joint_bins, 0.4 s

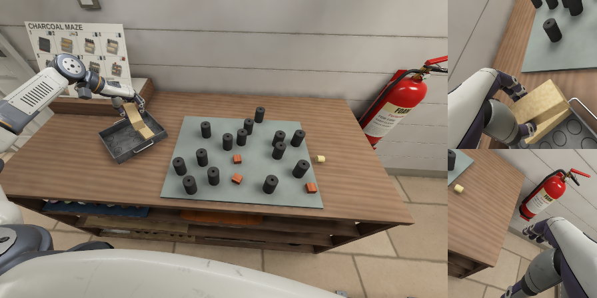R joints -28 60 64 120 77 -93 3, 360 -516 262, 0 0 -100, 100 0 0, 96, tips 15 -12 123, 21 106 124, 4 106 125, -13 107 122, -28 104 102. L joints 53 69 -47 76 103 -68 -49, 569 466 147, 0 0 -100, -70 71 0, 34, tips 15 -21 124, 24 -70 125, 7 -70 125, -10 -42 56, -22 -41 51. Torso joints 665. Base. Head 12 52. Camera 124 16 600, 60 13 -79, 21 -98 0

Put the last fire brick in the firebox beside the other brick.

128 128 128 128 128 128 128 255 128 128 128 128 128 128 128 128 128 128 128 128 128 128 128 101 144 135 106 147 147 110 52 128 128 128 128 128 128 128 128 128 128 128 128 128 128 128 128 128 128 128 128 128
